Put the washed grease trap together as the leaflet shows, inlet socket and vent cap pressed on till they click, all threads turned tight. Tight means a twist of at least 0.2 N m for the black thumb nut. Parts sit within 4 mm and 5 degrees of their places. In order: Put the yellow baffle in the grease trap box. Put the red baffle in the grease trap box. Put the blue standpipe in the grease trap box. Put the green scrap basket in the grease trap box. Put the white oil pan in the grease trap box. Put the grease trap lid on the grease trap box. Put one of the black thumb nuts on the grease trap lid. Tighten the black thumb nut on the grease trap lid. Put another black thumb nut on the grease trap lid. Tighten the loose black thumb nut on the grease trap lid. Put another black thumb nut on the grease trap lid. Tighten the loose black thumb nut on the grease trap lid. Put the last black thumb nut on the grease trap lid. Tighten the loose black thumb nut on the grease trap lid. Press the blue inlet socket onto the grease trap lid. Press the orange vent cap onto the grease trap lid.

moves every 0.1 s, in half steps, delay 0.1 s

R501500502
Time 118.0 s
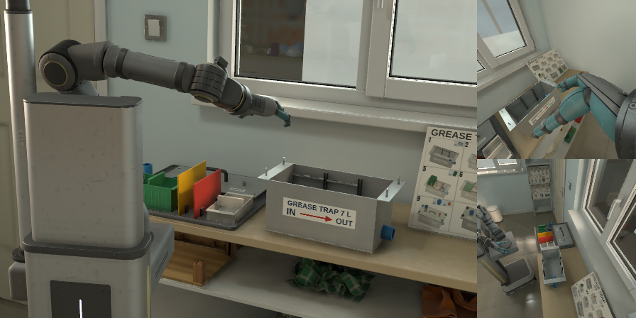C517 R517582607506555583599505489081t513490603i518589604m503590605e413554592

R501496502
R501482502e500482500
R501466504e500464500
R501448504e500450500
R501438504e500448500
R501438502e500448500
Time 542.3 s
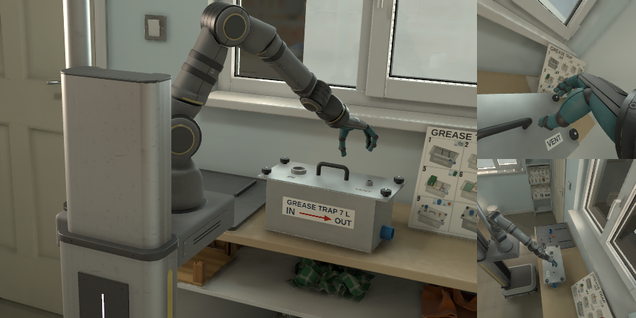C517 R581615667515596525594478525057t513504604i518574606m504574605e495533612

R471518592519478487500
R456516609525480487500e579550456
R444516612525486491500e573552477
R434518608523490497500e559548500
R426520605521492502500e545540524
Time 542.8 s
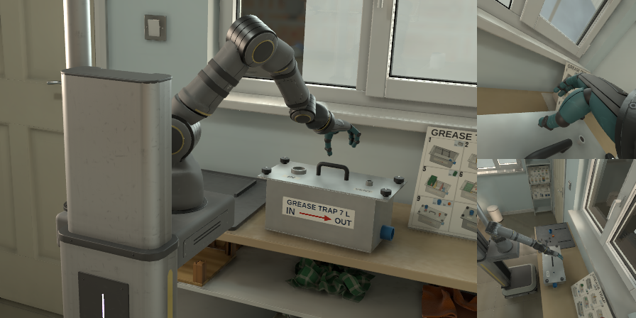C517 R573619688519589541588467533057t513504604i518574606m504574605e509540603

R416522598518492505500
R410522592514492507500
R402522585511492510500
R399520579508494514500
R396520572508494514500
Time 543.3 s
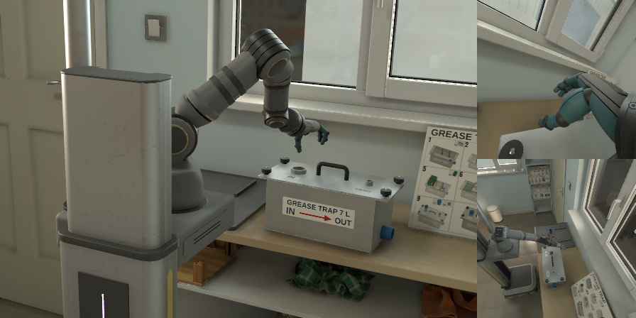C517 R554624710512585552588467534057t513504604i518574606m504574605e517548610

R392520567506492515500
R390520562506492515500
R385520557505492515500
R384520549503490516500e491518550
R381522544502488519500e489516549
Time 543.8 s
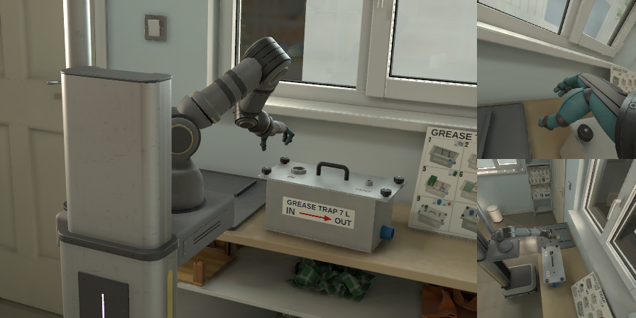C517 R529629725499583556589475537057t513504604i518574606m504574605e518553621

R379520538502488519500
R377522534500486520500
R378522530501484517500
R377524524500484515500
R378526515500486515500
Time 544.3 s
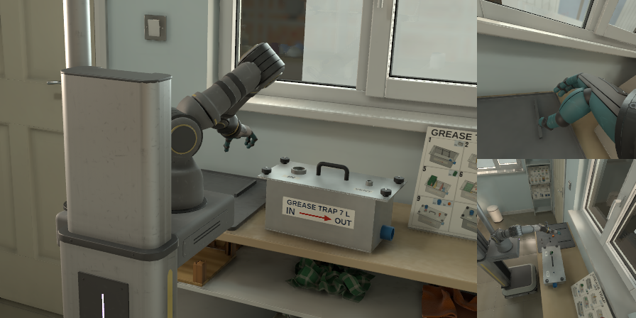C517 R501634733482581556588487546057t513504604i518574606m504574605e516558632

R377526504501488517500
R379530488501492517500
R383534482503496516500
R389544490504498514500
R401552504503500512500e480568555
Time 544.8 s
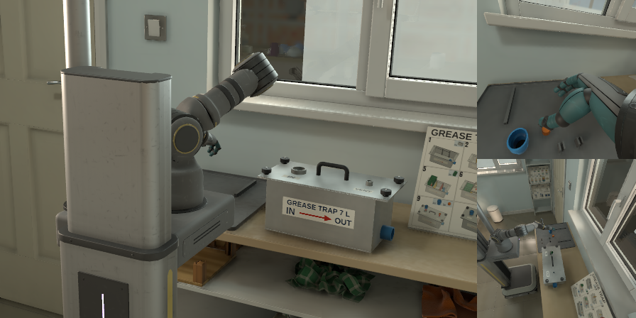C517 R473640733469577556585497552057t513504604i518574606m504574605e513564642

R426556515502500510500e484580548
R452548515502500505500e486568537
R478530510
R493512503
hold
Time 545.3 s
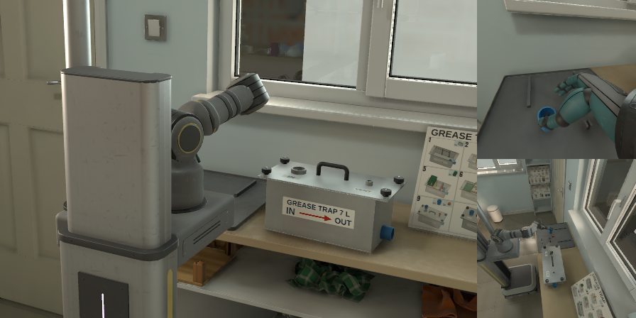C517 R460650736465574557585500552057t513504604i518574606m504574605e509578652

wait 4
R502498499
hold
hold
R498518505
R492538512
R490558513
R492562512
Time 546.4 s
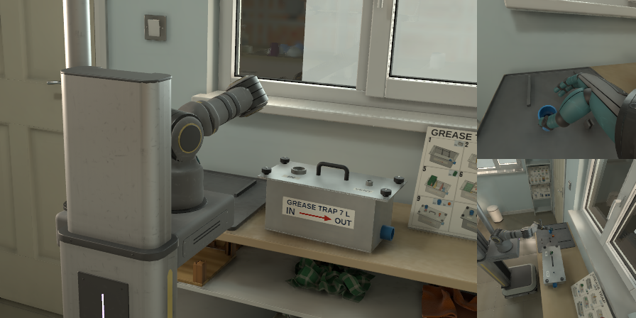C517 R460653737465574557585500552057t513504604i518574606m504574605e508580653

R496556506
R498544505
R498524501
R500510500
hold
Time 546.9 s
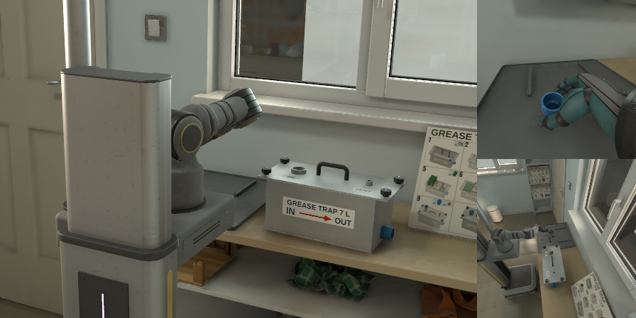C517 R458664739465574557585500552057t513504604i518574606m504574605e505588656

Rt500503500i500498500m500497501
Rt500505500i500496500m500495501
Rt500505500m500495500
Rt500505500i500496500m500495500
Rt500504500i500496500m500495500
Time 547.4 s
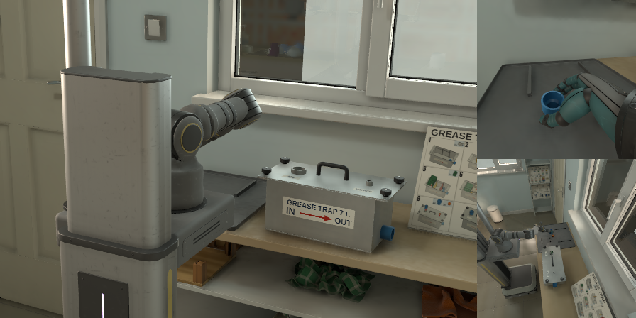C517 R458665738465574557585500552049t513509604i518571606m504570605e505588656

Rt500504500i500496500m500495500
Rt500504500i500495500m500495500
Rt500504500i500495500m500495500
Rt500504500i500495500m500497500
Rt500499500i500494500m500500499
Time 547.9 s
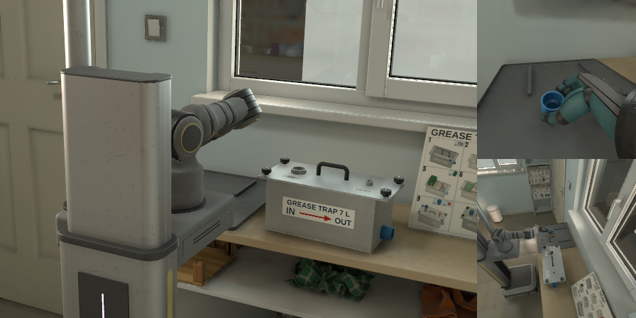C517 R458665738465574557585500552038t513513605i518564606m504564606e505588656

Ri500497500
Rt500505499m500497499
Rt501511499i500496499m500496500
hold
Ri500495499m500496500
Rt500508499m500496499
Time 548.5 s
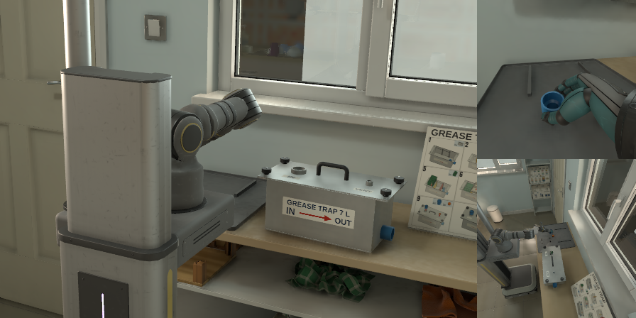C517 R458665738465574557585500552036t513514604i518562606m504563605e505588656

hold
Rt500509499
Rm500496499
Ri500494499
R502496499
R504474498t500510499
R509446496498504501500
R523414488496512502500m500495499
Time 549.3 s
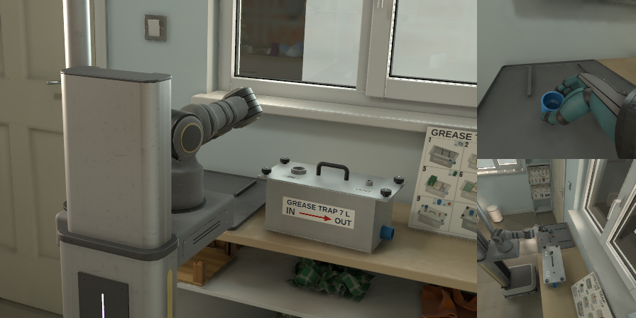C517 R459662738465574557585500552036t513514605i518561606m504562605e505587656

R538396477493522503500t500511498
R559396465491530504500i499493499
R576406453489536505500t501512498
R591424444488538503500e536444443
R602440440489540500500e536452438
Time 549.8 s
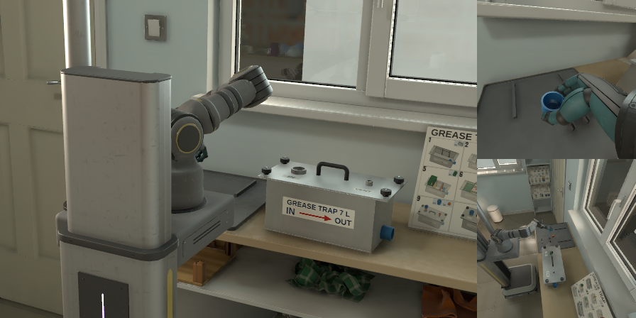C517 R470641731474577559594505534035t513514605i518561606m503562605e510573648

R610454436490542498500e533458437
R612460433494542496500e531462436
R612464433496544495500
R612466433498544496500
R612468433499544498500
